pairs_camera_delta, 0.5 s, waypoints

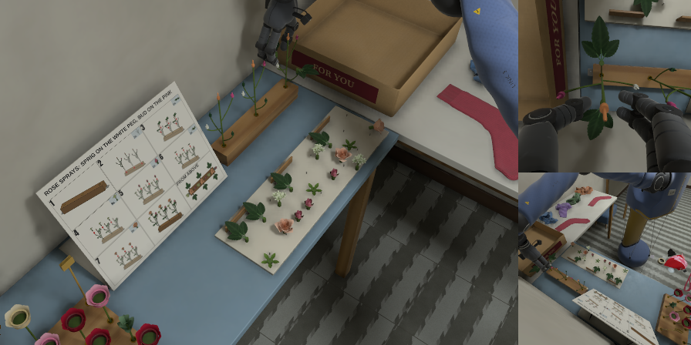R 51 -342 1558, -6 61 79, -60 61 -51, 44, tips 0 -34 176, 15 33 178, -15 32 178. Base. Camera 1183, 0 -62 -78

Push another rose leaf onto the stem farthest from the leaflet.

position x=-14 y=-3 z=+1 rotation rx=+0.1 ry=+0.0 rz=+0.0 grip=-1 thumb thumb_x=+0 thumb_y=+0 thumb_z=+0 index index_x=+0 index_y=-1 index_z=+0 middle middle_x=+0 middle_y=+0 middle_z=+0 | base forward=+0 left=+0 turn_left=+0.0
